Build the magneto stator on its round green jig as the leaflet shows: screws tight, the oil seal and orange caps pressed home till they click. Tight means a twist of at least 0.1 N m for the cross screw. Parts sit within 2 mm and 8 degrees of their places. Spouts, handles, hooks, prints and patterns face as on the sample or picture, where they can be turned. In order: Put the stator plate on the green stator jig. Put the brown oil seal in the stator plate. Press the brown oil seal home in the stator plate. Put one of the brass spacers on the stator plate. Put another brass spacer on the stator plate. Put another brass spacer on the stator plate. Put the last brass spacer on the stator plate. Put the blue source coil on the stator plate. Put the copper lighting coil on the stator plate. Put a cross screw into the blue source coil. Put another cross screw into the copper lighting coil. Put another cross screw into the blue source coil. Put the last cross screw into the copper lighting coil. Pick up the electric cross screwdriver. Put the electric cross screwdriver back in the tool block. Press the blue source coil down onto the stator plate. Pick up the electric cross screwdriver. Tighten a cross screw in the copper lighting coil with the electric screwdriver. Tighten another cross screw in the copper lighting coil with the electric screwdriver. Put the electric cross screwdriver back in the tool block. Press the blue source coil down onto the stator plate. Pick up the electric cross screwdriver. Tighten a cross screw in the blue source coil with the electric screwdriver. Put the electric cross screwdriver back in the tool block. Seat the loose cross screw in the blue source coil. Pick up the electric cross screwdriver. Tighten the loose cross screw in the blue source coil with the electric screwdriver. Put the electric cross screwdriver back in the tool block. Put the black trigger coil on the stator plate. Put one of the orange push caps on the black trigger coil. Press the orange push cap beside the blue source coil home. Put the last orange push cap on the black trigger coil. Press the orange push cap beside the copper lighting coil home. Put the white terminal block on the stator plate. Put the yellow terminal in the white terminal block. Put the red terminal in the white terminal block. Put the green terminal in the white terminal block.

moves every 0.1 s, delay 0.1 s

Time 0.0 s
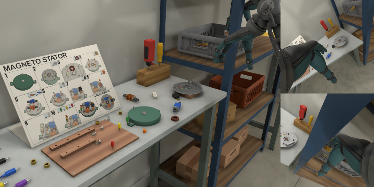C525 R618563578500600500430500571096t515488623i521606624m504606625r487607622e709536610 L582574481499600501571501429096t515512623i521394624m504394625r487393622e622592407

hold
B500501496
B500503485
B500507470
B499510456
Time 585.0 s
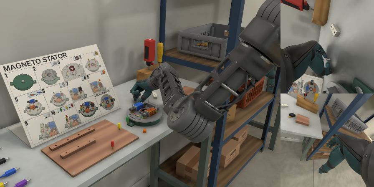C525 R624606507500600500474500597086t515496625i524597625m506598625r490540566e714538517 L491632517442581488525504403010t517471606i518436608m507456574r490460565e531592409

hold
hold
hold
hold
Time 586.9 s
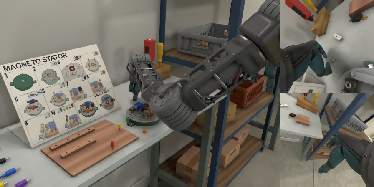C525 R624606507500600500474500597086t515496625i524597625m506598625r490540566e714538517 L492627519482598500487498401010t517471606i518436608m507456574r490460566e518580409

L499503501499510487500
L500505502500508489500
L501504501500505494500
hold
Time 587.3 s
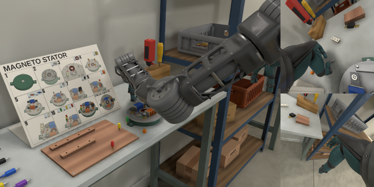C525 R624606507500600500474500597086t515496625i524597625m506598625r490540566e714538517 L492629519499600501474501403010t517471606i518436608m507456574r490460566e518579414

hold
hold
L500500500
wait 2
L501505499500499500500
L503510499500498500500
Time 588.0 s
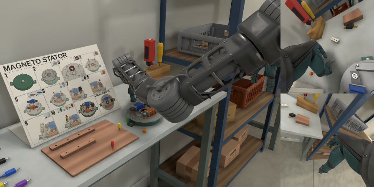C525 R624606507500600500474500597086t515496625i524597625m506598625r490540566e714538517 L492629519500600501474501404010t517471606i518436608m507456574r490460566e518580414

L503512499
L501509500500499500500
L500505500
hold
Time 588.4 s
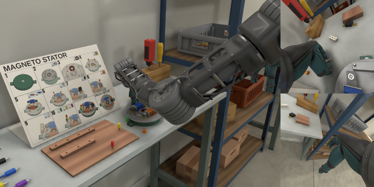C525 R624606507500600500474500597086t515496625i524597625m506598625r490540566e714538517 L493633519500600501476501403010t517471606i518436608m507456574r490460566e519581414

hold
Lt500495500i500504500
L500500500
Li500504500
Lt500498500i500504500
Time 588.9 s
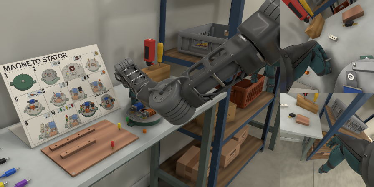C525 R624606507500600500474500597086t515496625i524597625m506598625r490540566e714538517 L493633519500600501476501403004t517467606i518439607m507456574r490460566e519581414

Li500504500
Lt500498500i500504500m499500501
Lt500497500i500504500
Lt500501500i500501500m499500500
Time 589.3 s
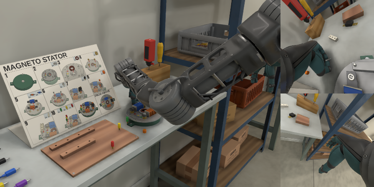C525 R624606507500600500474500597086t515496625i524597625m506598625r490540566e714538517 L493633519500600501476501403001t517465606i518443608m506456574r490460566e519581414

Li500500499m500500498r500500499
Lr500500498
Lt500498499i500501500
Lt500498499m500500499
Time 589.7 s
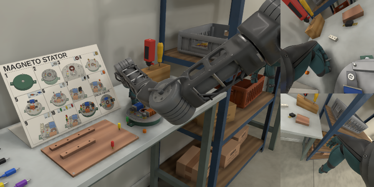C525 R624606507500600500474500597086t515496625i524597625m506598625r490540566e714538517 L493633519500600501476501403002t517467606i519443607m506456573r490460565e519581414

Lr500500499
Lm500500499
hold
hold
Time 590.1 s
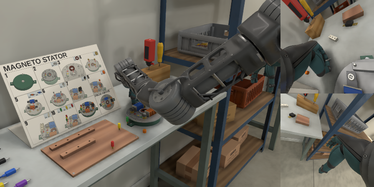C525 R624606507500600500474500597086t515496625i524597625m506598625r490540566e714538517 L493633519500600501476501403001t517466606i518443608m506456571r490460563e519581414

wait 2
L500494500
L500488500
L499485500t500499500i500502499
L499487500
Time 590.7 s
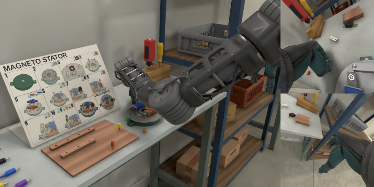C525 R624606507500600500474500597086t515496625i524597625m506598625r490540566e714538517 L493630519500600501476501403001t517466606i518443608m506456571r490460563e518580413

hold
hold
L500500500
hold
